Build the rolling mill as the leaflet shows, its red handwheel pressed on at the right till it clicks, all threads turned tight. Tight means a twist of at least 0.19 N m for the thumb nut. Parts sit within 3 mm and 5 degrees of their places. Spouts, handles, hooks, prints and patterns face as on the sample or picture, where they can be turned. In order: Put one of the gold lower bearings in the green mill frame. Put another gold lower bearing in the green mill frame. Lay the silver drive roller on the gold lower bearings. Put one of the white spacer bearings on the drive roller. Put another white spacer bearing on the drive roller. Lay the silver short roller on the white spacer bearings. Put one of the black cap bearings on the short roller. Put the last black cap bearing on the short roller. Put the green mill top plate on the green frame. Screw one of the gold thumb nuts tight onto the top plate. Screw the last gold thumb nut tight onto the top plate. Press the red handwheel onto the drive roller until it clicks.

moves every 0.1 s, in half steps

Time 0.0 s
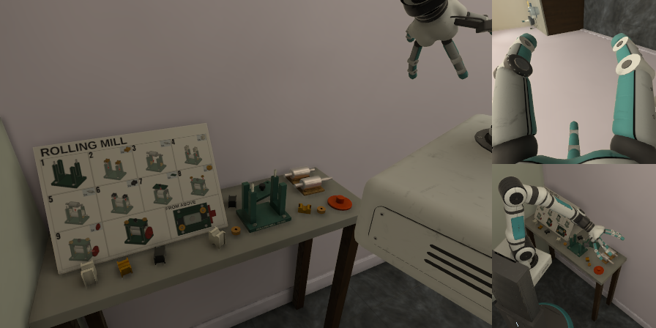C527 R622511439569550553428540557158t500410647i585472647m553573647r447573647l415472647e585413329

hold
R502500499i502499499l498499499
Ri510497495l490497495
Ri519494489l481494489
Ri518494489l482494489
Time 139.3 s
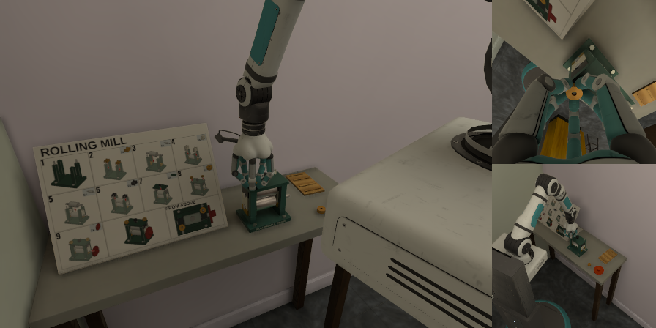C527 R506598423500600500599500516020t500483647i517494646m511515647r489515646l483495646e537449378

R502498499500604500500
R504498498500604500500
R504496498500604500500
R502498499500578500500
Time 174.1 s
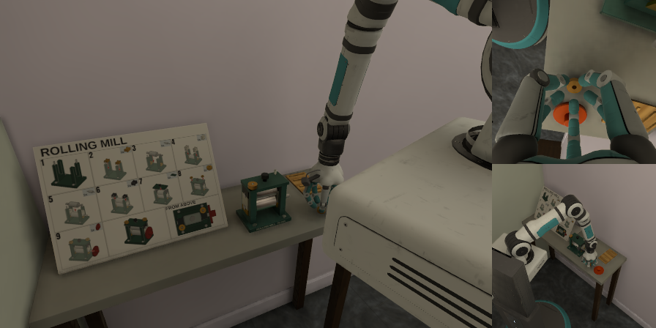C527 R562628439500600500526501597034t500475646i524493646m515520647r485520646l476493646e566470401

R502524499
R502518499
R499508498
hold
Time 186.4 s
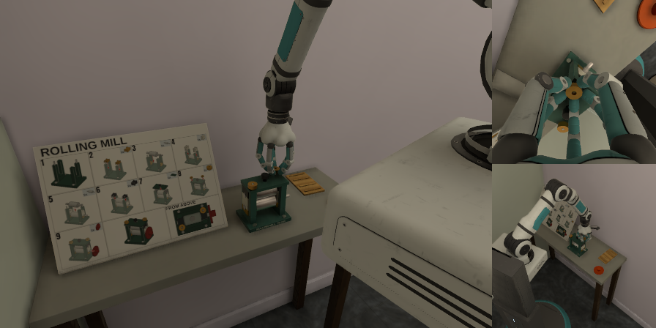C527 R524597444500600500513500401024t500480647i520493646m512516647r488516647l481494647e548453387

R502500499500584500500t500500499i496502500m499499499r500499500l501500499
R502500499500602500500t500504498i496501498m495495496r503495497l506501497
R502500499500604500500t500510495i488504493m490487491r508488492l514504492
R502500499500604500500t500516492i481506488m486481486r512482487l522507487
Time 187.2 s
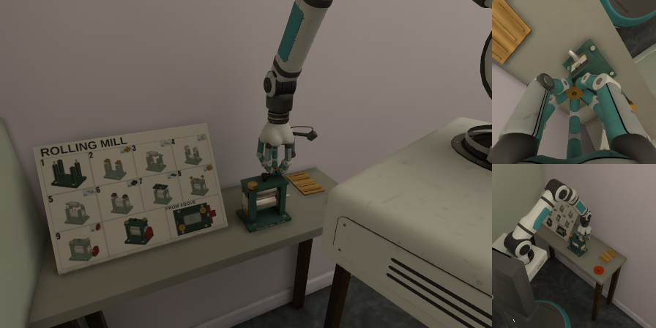C527 R524598444500600500402500479020t500482646i517494646m511514647r490516646l483495646e548453387

R502498499500606500500
R500498500500606500500
R500498500500604500500
R502498499500604500500
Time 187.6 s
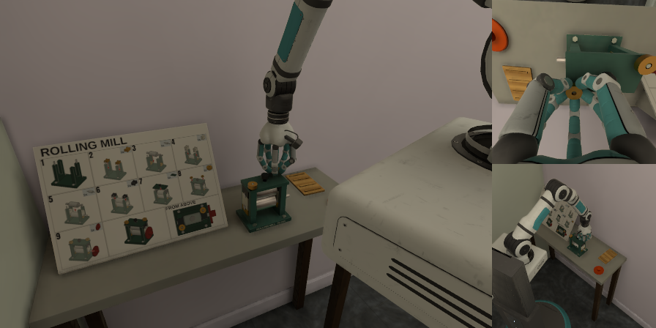C527 R524598444500600500412500547020t500482646i517494646m511514647r490515646l483495646e548453388

R502498499500604500500i481508487r511481487
R502498499500604500500
R502498499501606502500
R502498499501606502500
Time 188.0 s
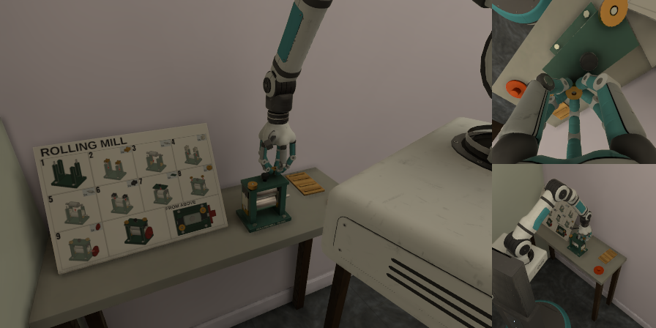C527 R524598444500600500481500598020t500482646i518494646m511514647r490515646l483494646e548453388

R502498499500604500500
R502498499500604500500
R502498499500606500500
R502498499500606500500
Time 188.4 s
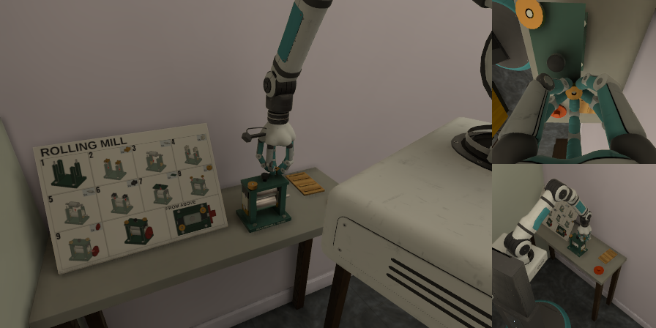C527 R524598444500600500548500588020t500482646i518494646m511514647r490515646l483494646e548453388

R502498499500604500500
R502498499500604500500i481507488r510481487l521508486
R502498499500604500500
R502498499502604499500
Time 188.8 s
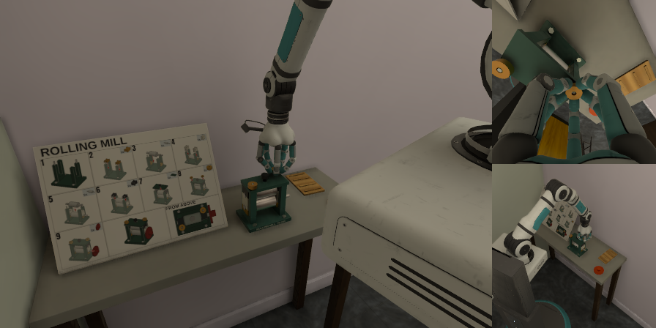C527 R524598444500600500598500518020t500482646i517494646m511514647r490515646l483494646e548454388

R502498499502606499500
R502498499501606502500
R502498499501604502500
R502498499500604500500
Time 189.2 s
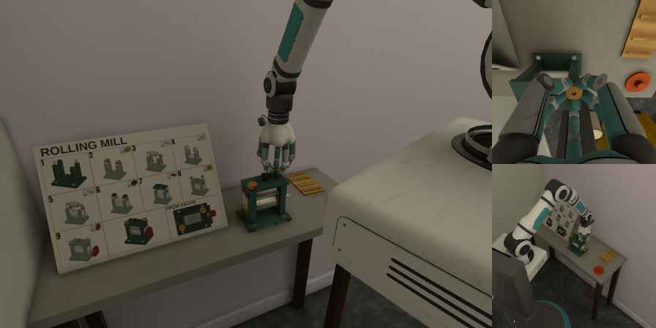C527 R524598444500600500582500443020t500482646i517494646m511514647r490515646l483494646e548453388

R502498499500578500500
R502498499500534500500
R502498499500508500500
hold
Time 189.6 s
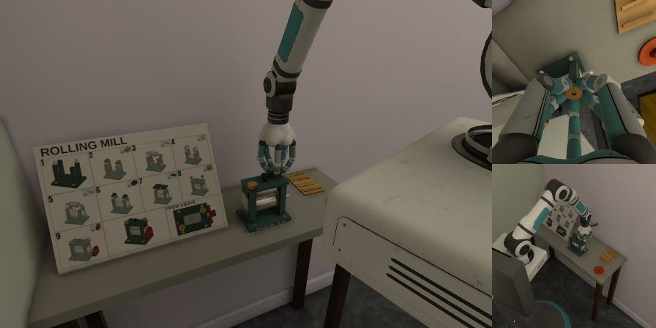C527 R524598444500600500557500418020t500482646i517494646m511514647r490515646l483494646e548454388

Ri482506489m486481487r510481488l520509487
Rt500507496i491503495m493491494r505491494l510504494
Rt500499500i500501500m500499500r501500500l501500500
R502494499500498500500i501500500m501500500r500501500l500499500
R501488497500496500500m501500500l499500500
R501486497502468499500t500500499i500500499m500500499r500500499l500500499
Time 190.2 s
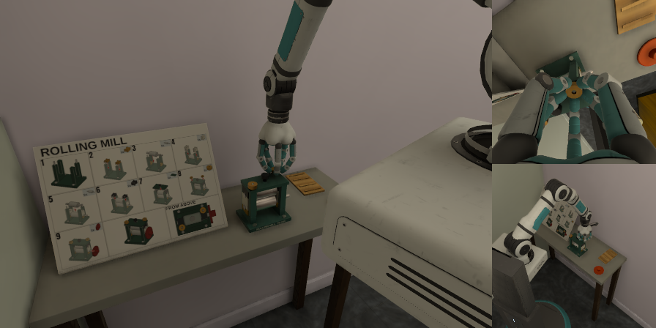C527 R524597444500600500561500420024t500480647i519494646m512516648r489517647l481494647e548453387

R501490497502428499500t500499499i501500499m500501499r499500499l499500499
R502494499500404500500t500495500i505498500m503504499r497504500l495499499
R502496499500396500500m503505500r497503501
R502498499500394500500i503499501r497503501
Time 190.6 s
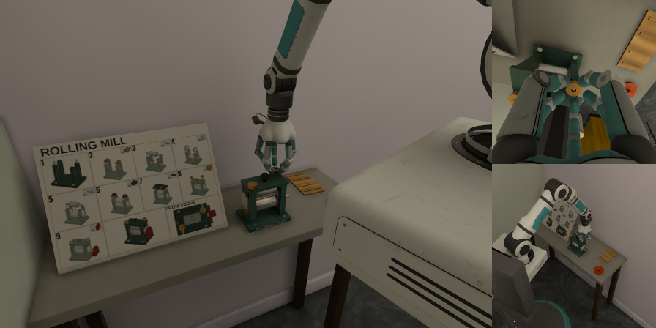C527 R524596444500600501598500480032t500476646i523493646m514520647r486519646l477493646e548452387

R501498497500394500500m501502500
R501498497500396500500
R502498499500396500500
R502500499500396500500i501500500
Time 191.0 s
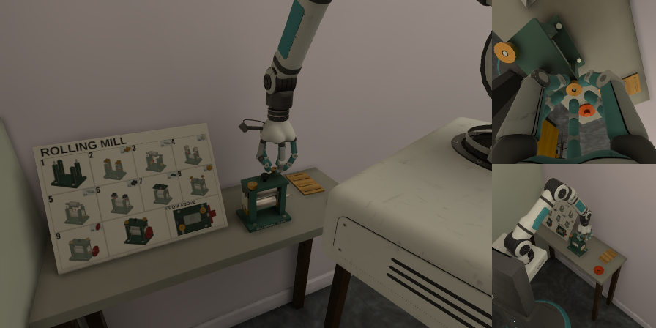C527 R524596444500600501583500556034t500475647i523493646m515521647r485520647l476493646e548452386

R502500499500394500500
R502498499500394500500
R502498499500396500500
R501498497500396500500
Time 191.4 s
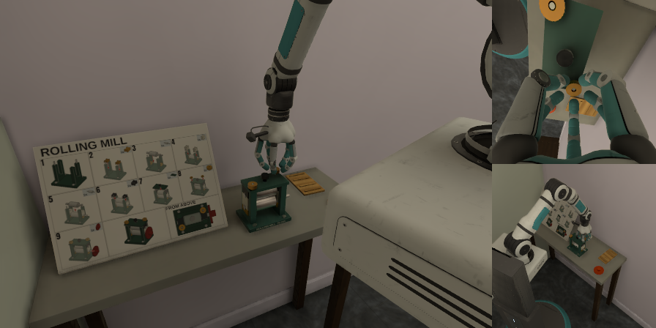C527 R524596444500600500518500598034t500475647i524492646m515521647r485520647l476493646e548452387

R501498497499394498500
R502498499499394498500
R502498499500396500500
R502498499500396500500
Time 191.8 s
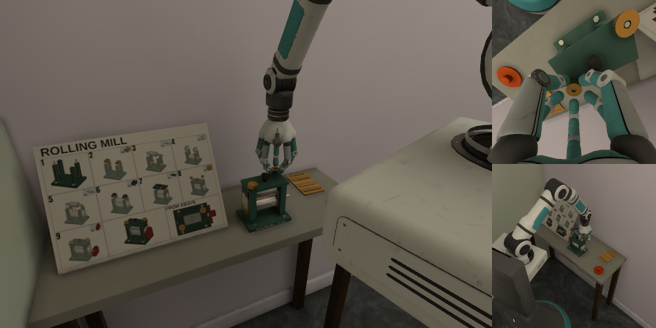C527 R524596444500600500443500582034t500475647i524492646m515521647r485520647l476493646e548452387

R502498499500396500500
R501498497500394500500
R501498497500394500500
R500498500500396500500
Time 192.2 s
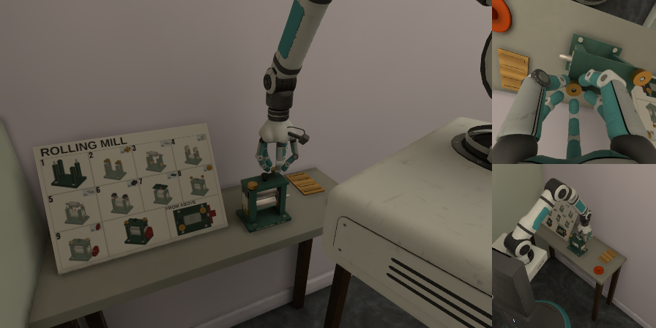C527 R524596444500600500401500516034t500475647i524492646m515521647r485520647l476493646e548452387

R502498499500396500500
R502498499500394500500
R502498499500394500500
R501498497500396500500
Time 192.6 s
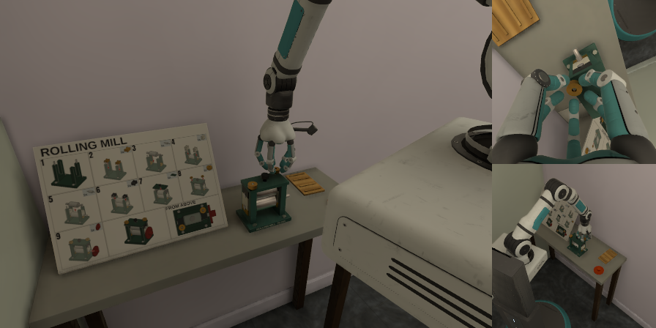C527 R524596444500600500419500441034t500475647i524492646m515521647r485520647l476493646e548452387

R501498497500396500500
R502498499500396500500
R502500499500396500500
R501500497500394500500
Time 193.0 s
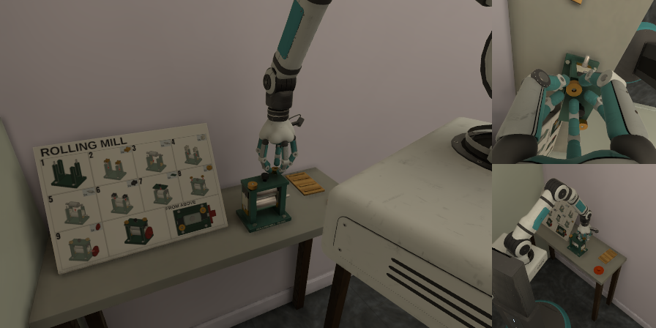C527 R524596444500600500485500401034t500475647i524492646m515521647r485520647l476493646e548452387

R501498497500408500500
R502496499501448502500
R502498499
R502498499500498500500
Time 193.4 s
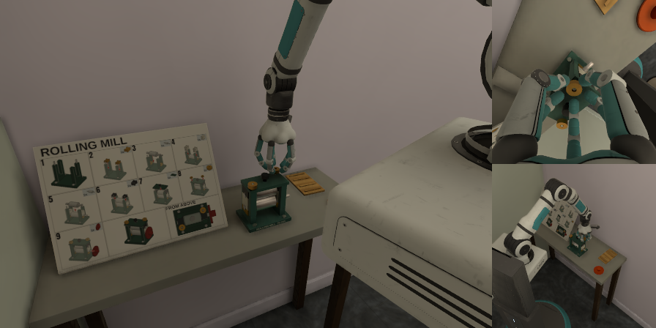C527 R524596444500600500519500402034t500475647i524492646m515521647r485520647l476493646e548452387

hold
hold
R501508497500502500500t500502500i498500500m499498500r502498500l501500500
R502514499500504500500t500505500i496501500m497496500r503496500l504501500
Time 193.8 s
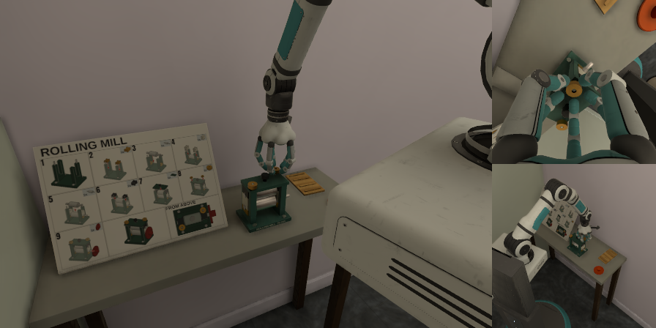C527 R524596444500600500518500402034t500476647i524492646m515520647r485520647l476493646e548453387

R502510499500508500500i496501500r503496500
R502500499500516500500t500505500i496501500m497496500r503495500l504501500
R501498497500548500500t500505500i496501500m497496500r503495500l504501500
R501498497503584501500t500503500i496501500m497496500r501499499l504501500
